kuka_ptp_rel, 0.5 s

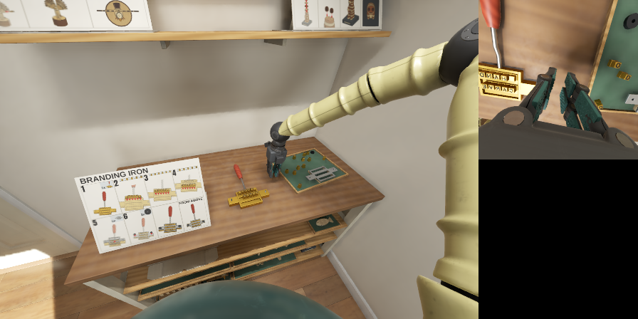R joints 128 20 31 104 -53 -47 34, 736 -122 93, 0 1 -100, 25 -97 -1, 19. Torso joints 655. Base. Camera 135 6 664, 77 6 -64, 7 -100 0

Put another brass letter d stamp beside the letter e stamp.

PTP_REL {A1 1.66, A2 -1.09, A3 -8.45, A4 -4.73, A5 9.48, A6 2.11, A7 25.93}
